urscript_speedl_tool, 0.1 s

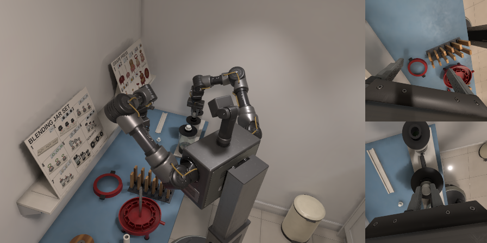R 204 1147 1629, 4 99 17, 97 0 -26, 22. L -126 1023 1222, 0 100 0, 62 -1 -78, 110. Base. Camera 1364, 6 60 80, 99 -10 0

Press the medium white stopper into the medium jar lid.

speedl(in_tool([0.000, 0.000, 0.000, 0.00, 0.00, 0.00]), a=5) # right
rq_move(252) # right
speedl(in_tool([0.000, 0.000, 0.000, 0.00, 0.00, 0.00]), a=5) # left
rq_move(0) # left
set_base([0.000, 0.000, 0.00])
